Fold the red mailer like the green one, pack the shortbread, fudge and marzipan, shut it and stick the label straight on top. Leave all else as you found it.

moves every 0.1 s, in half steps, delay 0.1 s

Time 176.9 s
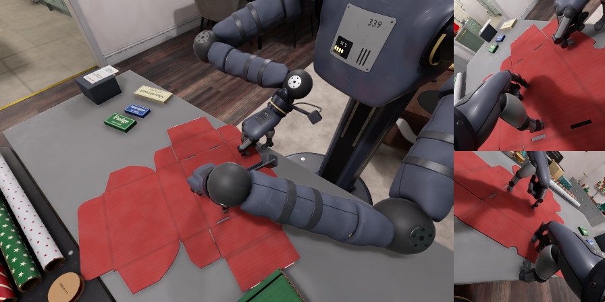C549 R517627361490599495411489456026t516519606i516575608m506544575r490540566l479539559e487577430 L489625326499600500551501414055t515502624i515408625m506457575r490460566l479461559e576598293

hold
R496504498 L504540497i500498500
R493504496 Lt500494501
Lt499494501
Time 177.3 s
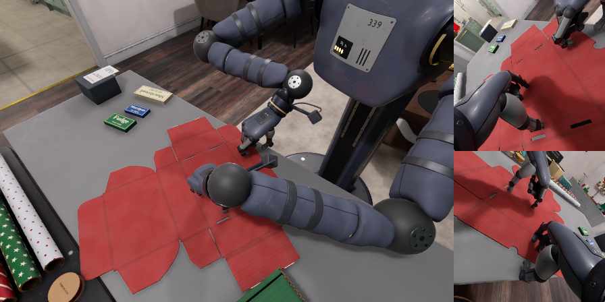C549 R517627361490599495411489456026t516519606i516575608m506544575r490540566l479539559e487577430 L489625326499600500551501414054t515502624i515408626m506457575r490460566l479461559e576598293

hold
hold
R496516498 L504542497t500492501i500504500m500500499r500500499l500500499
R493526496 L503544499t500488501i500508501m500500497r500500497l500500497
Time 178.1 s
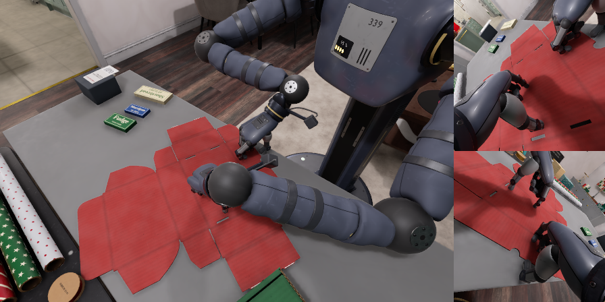C549 R515629359491599495411489455026t515518606i516575608m506544575r490540566l479539559e487578432 L489625326498600500551501414054t515502624i514408626m506456570r490460562l479461556e576598293

R481518492495502513500t501500501 Lm500500497r500500497l500500498
R485516494491502520500 Lt501487501m500500497l500500498
R486514497490502522500t502502500 Lt501486501i501509501m500500497r500499497l500500498
R488512498489502524500t502503500 Li501510501m500500497l500499498
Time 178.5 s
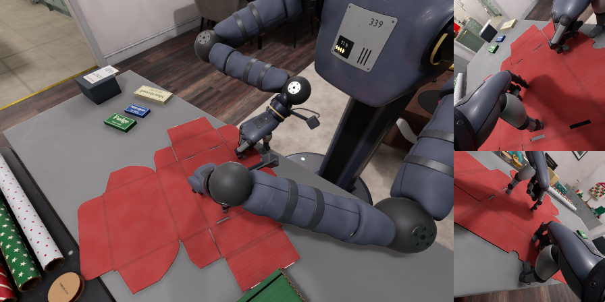C549 R515628359480598490413478456028t516516607i516575608m506544575r490540566l479539559e487578429 L489625326498600500551501414054t514502624i514408626m506456566r490460559l479460553e576598293

R490504497489502524500 Lm500500497r500499498
R493494496488500523500t501504499 Lm500499498r500499498l500499499
R491482495490500519500t501505499 Lm500499498l500499499
R488472493493502512500t501506498e492478494
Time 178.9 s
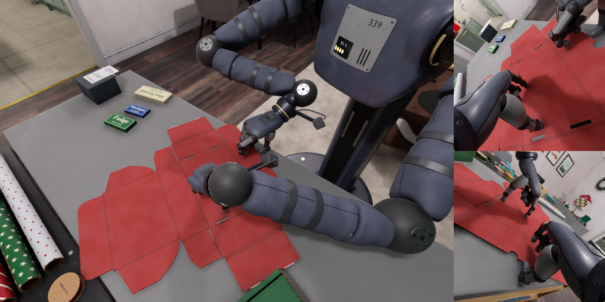C549 R514625360466593483417462458029t517515608i516575608m506544575r490540566l479539559e489579426 L489625326498600500551501414055t515502624i514408626m506456563r490459557l478459552e576598293

R479466489497502505500e486466501 Lr499499499l500499499
R470464484501500498500t500507497
R459466478503502495500
R454472475503502495500t500508497
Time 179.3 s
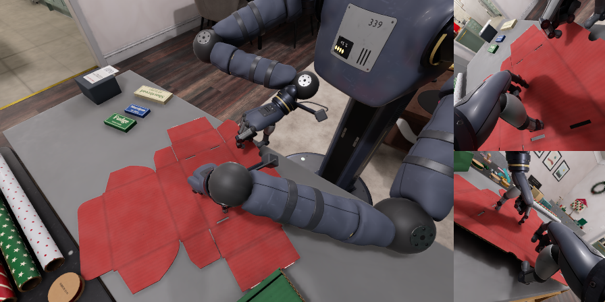C549 R511616358467593483417463458027t517517606i516575608m506544575r490540566l479539559e486573426 L489625326498600500551501414055t514502624i514408626m506455563r490458556l478458551e576598293

R463490480
Rt501504499
hold
Rt501500501
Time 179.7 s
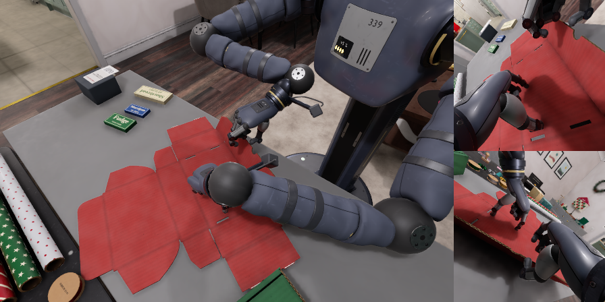C549 R508614356468593484416464458022t516523604i516575608m506544575r490540566l479539559e485571427 L489625326498600500551501414055t514502624i514408626m506455563r490458556l478458551e576598293

hold
R485512494t501499502
R466504486t501498502 Lt501487501i501509501r500499500
R443500479t501497502e488472527
R431508477e486472534
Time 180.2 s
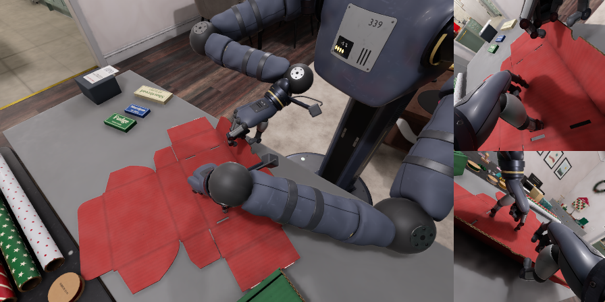C549 R505612355468593484417464458022t516522605i516575608m506544575r490540566l479539559e484568429 L489625326498600500551501414055t514502624i514408626m506455563r490458556l478458551e576598293

R427522479t500496503e490484536
R432534484t499495503e494494533
R439536487t498494503e497500526
R453534491499500502500e499504518
